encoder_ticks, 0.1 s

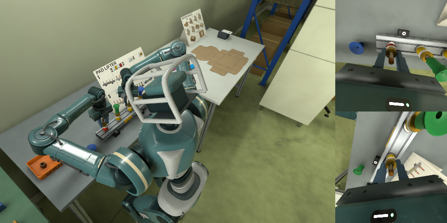R joints -49 147 49 110 -62 67 106, 422 -158 932, 0 0 -100, 73 68 0, 29. L joints 104 23 -96 102 -78 87 -107, 417 43 932, 0 0 -100, -9 -100 0, 28. Torso joints 309. Base. Camera -224 419 1734, 38 -60 -71, -80 -59 7
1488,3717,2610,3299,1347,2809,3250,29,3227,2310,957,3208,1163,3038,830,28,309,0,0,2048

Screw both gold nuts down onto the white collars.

1490,3719,2609,3301,1348,2808,3257,44,3227,2310,957,3208,1163,3038,825,44,309,0,0,2048
